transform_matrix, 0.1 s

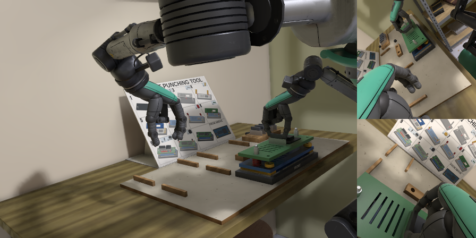R 376 -104 920, 3 -2 -100, 100 -3 3, 23, tips 15 21 124, 16 72 125, 6 45 63, -10 42 56, -22 42 51. L 407 313 1001, -1 0 -100, 0 100 0, 48, tips 15 -15 124, 23 -78 125, 7 -78 126, -10 -40 66, -21 -39 59. Base. Camera -152 800 1178, 71 -67 -18, -70 -71 -9
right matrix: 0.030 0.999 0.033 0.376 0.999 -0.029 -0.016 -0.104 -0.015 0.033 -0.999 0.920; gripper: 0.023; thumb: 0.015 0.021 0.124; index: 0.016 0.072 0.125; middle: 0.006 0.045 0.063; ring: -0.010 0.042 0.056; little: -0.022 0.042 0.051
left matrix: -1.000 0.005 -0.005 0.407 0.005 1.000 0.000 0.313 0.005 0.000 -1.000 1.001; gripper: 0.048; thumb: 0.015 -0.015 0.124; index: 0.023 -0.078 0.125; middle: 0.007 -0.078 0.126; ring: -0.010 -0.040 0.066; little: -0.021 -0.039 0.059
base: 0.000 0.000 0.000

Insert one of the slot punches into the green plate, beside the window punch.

right matrix: 0.029 0.999 0.033 0.376 0.999 -0.028 -0.016 -0.103 -0.015 0.033 -0.999 0.915; gripper: 0.007; thumb: 0.016 0.035 0.121; index: 0.017 0.057 0.122; ring: -0.010 0.043 0.056
left index: 0.024 -0.078 0.125; middle: 0.007 -0.079 0.125; little: -0.022 -0.040 0.059
